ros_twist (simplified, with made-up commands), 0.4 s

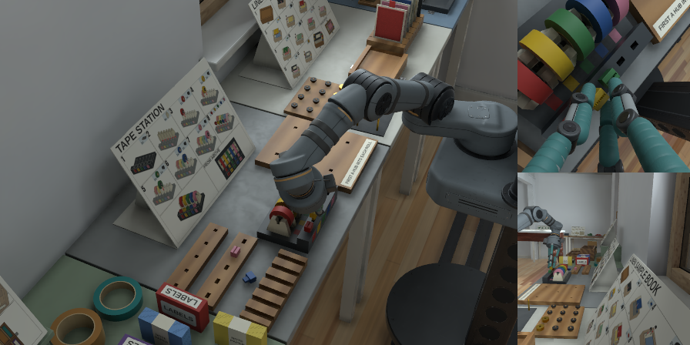R 376 330 83, 1 -54 -84, 3 -84 54, 19. Base. Camera -14 1418 1232, 33 -67 -67, -90 -44 -1

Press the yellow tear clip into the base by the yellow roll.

twist: {linear: {x: -0.001, y: 0.000, z: -0.019}, angular: {x: 0.00, y: 0.01, z: 0.00}}
gripper: {position: 0.000}
cmd_vel: {linear: {x: 0.000, y: 0.000}, angular: {z: 0.000}}
